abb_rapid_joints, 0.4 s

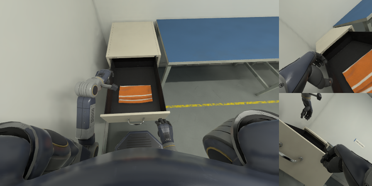R joints -24 -63 -18 110 44 46 -45, 220 -125 155, 65 6 -76, 76 6 65, 0, tips 15 49 122, 25 50 125, 4 51 125, -13 51 122, -28 53 109. L joints 54 8 -59 122 7 -70 1, 483 165 266, 31 -4 -95, -94 14 -31, 53, tips 15 -13 124, 21 -81 125, 4 -81 125, -12 -81 121, -28 -83 110. Torso joints 503. Base. Head -3 60. Camera 97 -4 759, 50 -2 -87, -5 -100 0
T_ROB_R: MoveAbsJ [-24.1,-63.3,-18.2,110.1,43.9,45.8,-45.4], vmax, fine, tool0;
T_ROB_R: g_MoveTo 0.0;
T_ROB_R: Set_thumb [14.7,48.8,121.6];
T_ROB_R: Set_index [24.8,49.5,124.7];
T_ROB_R: Set_middle [4.5,51.3,124.7];
T_ROB_R: Set_ring [-12.7,50.9,122.0];
T_ROB_R: Set_little [-28.1,53.4,109.5];
T_ROB_L: MoveAbsJ [54.4,8.2,-59.4,121.6,7.2,-70.3,1.4], vmax, fine, tool0;
T_ROB_L: g_MoveTo 52.6;
T_ROB_L: Set_thumb [15.1,-12.9,124.4];
T_ROB_L: Set_index [20.9,-80.5,125.1];
T_ROB_L: Set_middle [3.9,-80.5,125.3];
T_ROB_L: Set_ring [-12.3,-80.9,121.4];
T_ROB_L: Set_little [-27.7,-83.0,109.5];
Set_torso [503.1];
Set_base [0.0,0.0,0.0];
Set_head [-2.9,60.2];

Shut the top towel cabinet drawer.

T_ROB_R: MoveAbsJ [-23.5,-58.0,-16.2,104.5,44.4,44.5,-43.3], vmax, fine, tool0;
T_ROB_R: Set_thumb [14.7,44.8,122.6];
T_ROB_R: Set_index [21.8,50.5,124.7];
T_ROB_R: Set_middle [3.5,51.3,124.7];
T_ROB_R: Set_ring [-12.7,50.8,122.0];
T_ROB_R: Set_little [-28.0,53.5,109.5];
T_ROB_L: MoveAbsJ [54.4,8.2,-59.5,121.6,7.2,-70.3,1.3], vmax, fine, tool0;
T_ROB_L: g_MoveTo 52.7;
T_ROB_L: Set_thumb [15.0,-13.2,124.1];
T_ROB_L: Set_index [20.9,-80.7,125.1];
T_ROB_L: Set_middle [3.9,-80.6,125.3];
T_ROB_L: Set_ring [-12.3,-81.1,121.4];
T_ROB_L: Set_little [-27.6,-83.0,109.5];
Set_base [0.0,-0.1,0.0];
